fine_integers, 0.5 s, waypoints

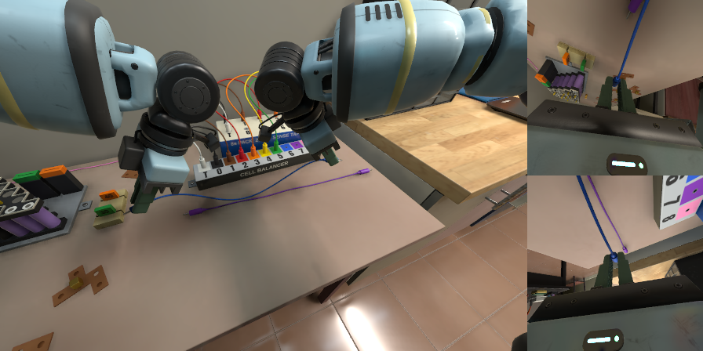R 542 -188 914, 8 -59 -80, 100 3 7, 11. L 454 179 917, -19 56 -81, -90 -43 -9, 11. Base. Camera 238 -9 1169, 71 -7 -70, -10 -99 0
54214,-18830,91351,18233,18404,-5244,1091,45369,17866,91703,-22686,13836,6715,1101,0,0,0

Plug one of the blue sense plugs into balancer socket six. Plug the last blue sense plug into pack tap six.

58801,-18653,98505,24571,15257,-2173,49,51582,9554,99071,-27967,8794,2843,35,-8,10,1
